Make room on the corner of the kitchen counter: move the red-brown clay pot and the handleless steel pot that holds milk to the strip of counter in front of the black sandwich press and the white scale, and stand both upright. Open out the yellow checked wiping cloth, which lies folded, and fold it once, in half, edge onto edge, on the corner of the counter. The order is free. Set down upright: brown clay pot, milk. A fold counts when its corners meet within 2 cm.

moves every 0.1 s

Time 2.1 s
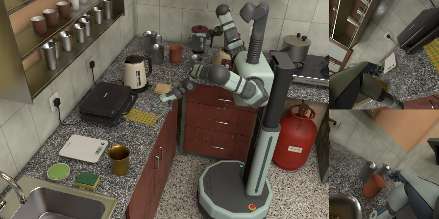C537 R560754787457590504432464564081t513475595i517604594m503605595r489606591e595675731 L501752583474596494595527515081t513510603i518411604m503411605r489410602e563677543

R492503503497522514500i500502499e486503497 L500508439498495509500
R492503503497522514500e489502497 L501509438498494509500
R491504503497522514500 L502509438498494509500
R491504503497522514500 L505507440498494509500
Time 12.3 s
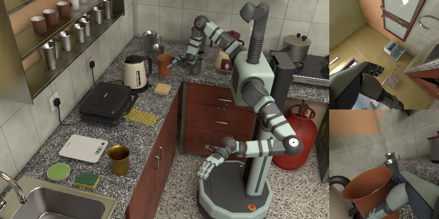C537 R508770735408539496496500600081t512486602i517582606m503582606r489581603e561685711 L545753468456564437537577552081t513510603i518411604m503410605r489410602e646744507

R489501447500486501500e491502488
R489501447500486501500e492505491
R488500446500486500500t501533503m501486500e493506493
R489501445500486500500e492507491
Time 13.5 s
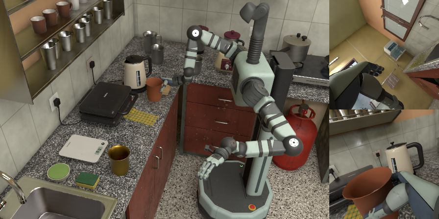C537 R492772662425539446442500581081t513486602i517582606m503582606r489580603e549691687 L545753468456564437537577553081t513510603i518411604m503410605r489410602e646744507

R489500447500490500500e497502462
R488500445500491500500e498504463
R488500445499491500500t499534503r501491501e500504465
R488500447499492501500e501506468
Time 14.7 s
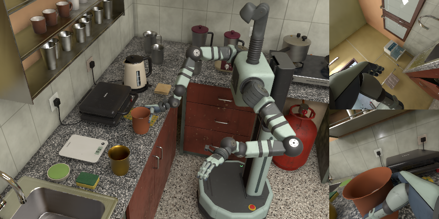C537 R475775588447539425418500557081t513486602i517582606m503582606r490581603e546708655 L545753468456564437537577553081t513510603i518411604m503410605r489410602e646744507

R488503449500494500500e503539482
R489508456500495500500e507541477
R492514465500496500500t498534503r501492501e511544476
R495518478501497500500e512539482
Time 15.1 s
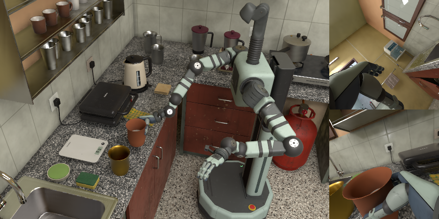C537 R470780569453540421414500551081t513486602i517582606m503582606r490581603e549725646 L545753468456564437537577553081t513510603i518411604m503410605r489410602e647744507

R498522490501498499500e511536488
R500518499501499499500e508527494
R502514502e506519497
R501507503e504513498
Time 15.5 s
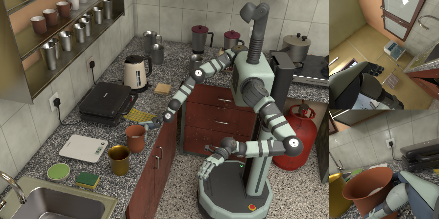C537 R469787568454541421413500550081t513486602i518582606m504582606r490581603e552736643 L545753468456564437537577552081t513510603i518411604m503410605r489410602e646743507

R502505502501500500500e503510498
hold
hold
hold
hold
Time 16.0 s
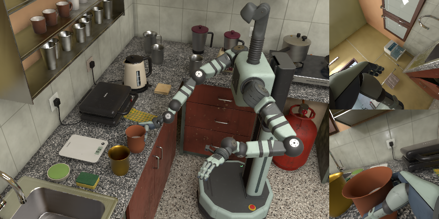C537 R470787568454541421413499550081t515486602i519582606m504581606r491580603e553738643 L545753468456564437537577553081t513510603i518411604m503410605r489410602e646743506

R501504503t498517504i499485501m500493500r500497500
Rt499500500i499500500m500500501r499500500
Rt499500500i500501500m500501500r500501500
Rt499500500
Rt499500500i500501501m500501500r500501500
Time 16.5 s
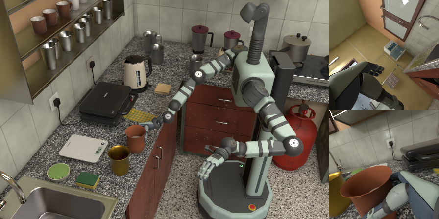C537 R469788568454542422413499550081t515483601i519583605m505583606r490581603e553739643 L545753468456564437537577552081t513510603i518411604m503410605r489410602e646744506

Rt500500499i500501500m500502500r500502500
Rt500496497i500504499m500505500r500506500
Rt499494495i500512494m499512496r500513496
Rt498493495i499515492m499514493r500512495
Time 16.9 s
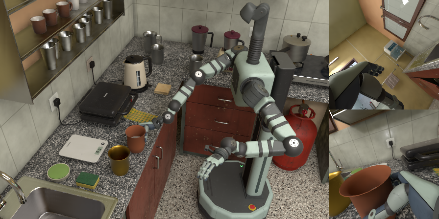C537 R469789568454542422413499550081t514479598i519588604m504589606r490588602e553739643 L545753468456564437537577553081t513510603i518411604m503410605r489410602e646744507

Rt499493494i499514491m499515491r500511494
Rt499496497r499509494
Rt500499499i500505497r499508495
Rt500502501i500502499
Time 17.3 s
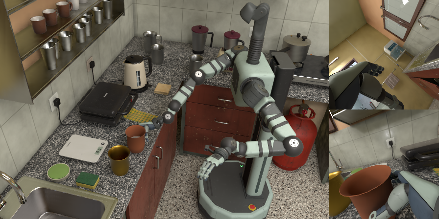C537 R470789568454542422413499550081t513473593i518602595m504603597r490601595e553739643 L545753468456564437537577553081t513510603i518411604m503410605r489410602e646744507

hold
Rt500502501
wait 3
R502499502
R502499503
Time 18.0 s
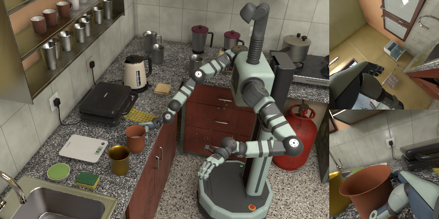C537 R470789568454542422413499550081t513476595i518603595m504604597r489604594e553738643 L545753468456564437537577553081t513510603i518411604m503410605r489410602e646744507

R502499504
hold
hold
hold
R504497505t500498499i500502499m500502498r500503498
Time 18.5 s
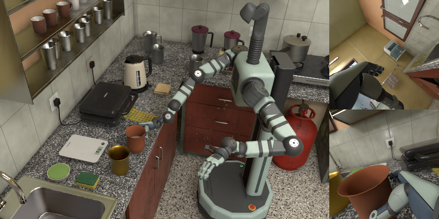C537 R470789569454542422413499550081t513476595i518603595m504604597r489604594e552738644 L545753468456564437537577553081t513510603i518411604m503410605r489410602e646744507

R507494511
R510487519
R514480525
R516470528
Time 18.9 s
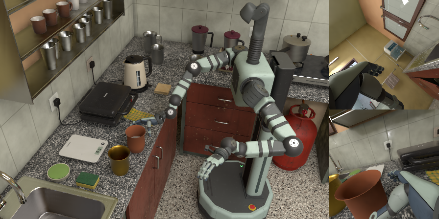C537 R474784576454542422414499550081t513474594i518605594m504605595r489606592e546729655 L545753468456564437537577553081t513510603i518411604m503410605r489410602e646744507

R516463529500501500500
R515460534500502500500
R514465542500503500500
R513473551500504500500
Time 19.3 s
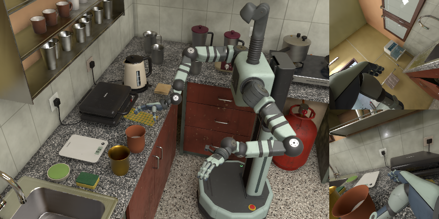C537 R480769591452542423415499553081t513474594i518605594m504606595r489606592e542716674 L545753468456564437537577553081t513510603i518411604m503410605r489410602e646744507

R512480558499505500500
R511484563499506500500
R511487564500507500500
R511488563500507500500
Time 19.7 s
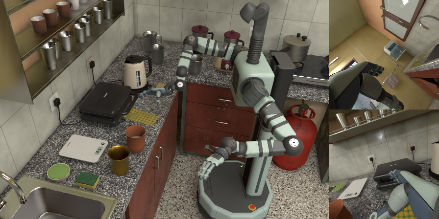C537 R484761618445542428420500560081t513474594i518605594m504606595r489606592e546709696 L545753468456564437537577552081t513510603i518411604m503410605r489410602e646744507

R511489563500507499500e521493551
R512489564500507499500
R512488565500507500500
R512489564500508500500
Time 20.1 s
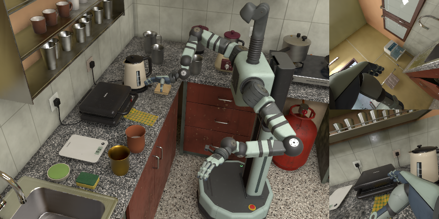C537 R489756645438542434427500569081t513474594i518605594m504606595r489606592e557705718 L545753468456564437537577552081t513510603i518411604m503410605r489410602e646744507

R513490564500508500500
R513490563500509500500
R515492563500510500500
R517494562500511500500
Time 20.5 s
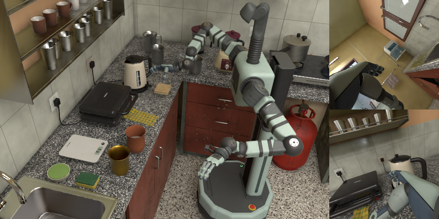C537 R494752673430543443437500578081t513474594i518605594m504606595r489606592e576705737 L545753468456564437537577553081t513510603i518411604m503410605r489410602e646744507

R518495563500512500500
R519496562500512500500
R520497561500513500500
R522499561500515500500
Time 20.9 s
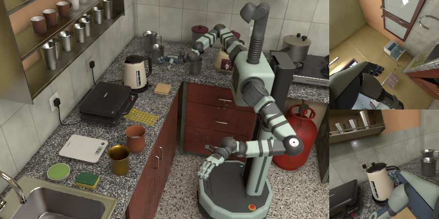C537 R502750701420543457453500588081t513474594i518605594m504606595r489606592e599714748 L545753468456564437537577552081t513510603i518411604m503410605r489410602e646744507

R522500560500516500500
R522501561500517500500
R521501560500517500500e539528500
R518504559500517501500e534522497
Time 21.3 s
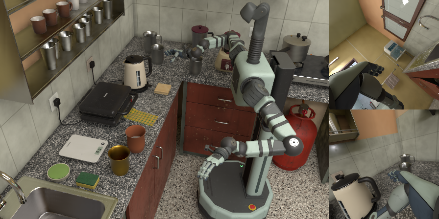C537 R511751727412543478475500597081t513474594i518605594m504606595r489606592e619728750 L545753468456564437537577552081t513510603i518411604m503410605r489410602e646743506

R516508560500518501500e528516497
R512511560500519501500
R507514558501519502500
R503518556501520502500
